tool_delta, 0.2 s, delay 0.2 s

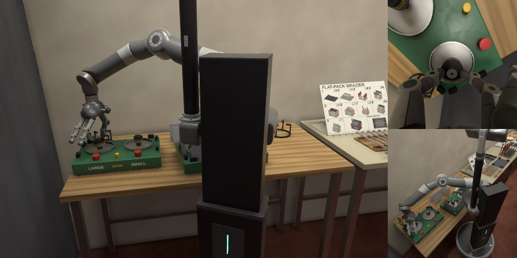R -483 518 1298, 0 100 0, -51 0 -86, 36, tips 0 -30 176, 30 124 157, 0 29 178, -30 125 157. Base. Camera 656, -1 36 93, 100 3 0

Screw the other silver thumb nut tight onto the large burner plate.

R501500500500500407501t500500500i500500500m500500500r500499501 B500500500
